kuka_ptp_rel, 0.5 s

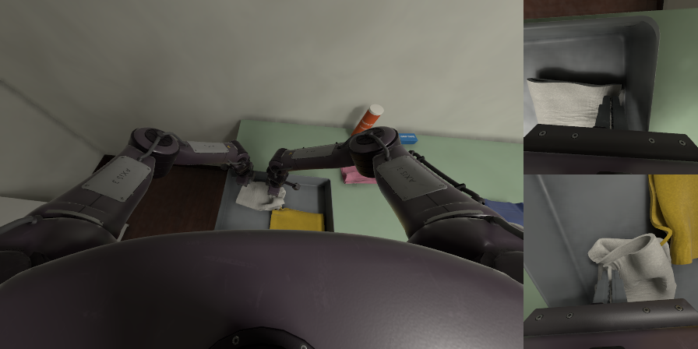R joints 67 9 -124 65 -45 -11 77, 455 -64 43, 9 -1 -100, -95 29 -9, 3. L joints 66 7 -126 53 -38 1 39, 507 69 37, 8 -10 -99, 96 -27 10, 2. Torso joints 931. Base. Head 0 62. Camera 122 0 842, 47 0 -89, 0 -100 0

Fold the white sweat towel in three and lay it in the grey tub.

R: PTP_REL {A1 -2.68, A2 -0.93, A3 1.73, A4 -4.26, A5 -0.34, A6 -0.17, A7 -2.96}
R: GRIP(0.1)
L: PTP_REL {A1 -0.81, A2 -0.48, A3 -0.24, A4 -1.32, A5 0.68, A6 -0.01, A7 -0.36}
L: GRIP(0.0)
SET_torso({t1 0.8})
